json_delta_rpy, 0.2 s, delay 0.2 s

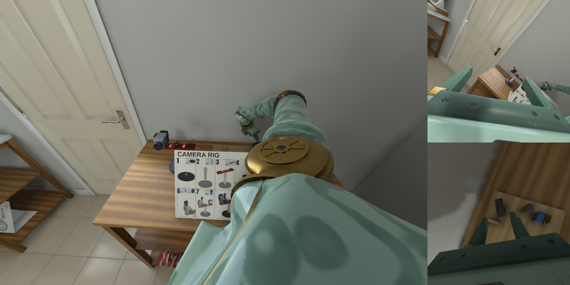R 173 -813 138, -30 -43 -85, -82 58 0, 47. L 369 249 344, 68 -73 -7, -64 -64 43, 110. Base. Head -63 38. Camera 70 -77 648, 36 -70 -62, -89 -46 0

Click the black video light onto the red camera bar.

{"right": {"position": {"x": -3.3, "y": -2.0, "z": -4.2}, "rotation": {"roll": 0.0, "pitch": 0.1, "yaw": -0.2}}}
